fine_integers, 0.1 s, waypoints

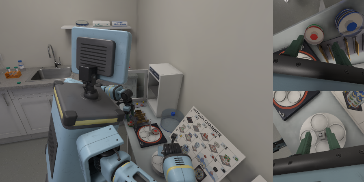R 394 -238 115, 36 45 -82, 76 -65 -2, 37. L 408 202 72, 8 -12 -99, 81 59 0, 74. Base. Camera -72 -628 850, 47 74 -49, 85 -53 2
39408,-23842,11462,-25079,-11489,-7878,3748,40778,20160,7178,13688,26815,-1043,7386,0,0,0

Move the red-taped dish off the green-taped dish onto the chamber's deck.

39430,-23776,11538,-25075,-11491,-7883,3748,40270,18591,5978,13872,26597,-1134,7386,20,-49,1
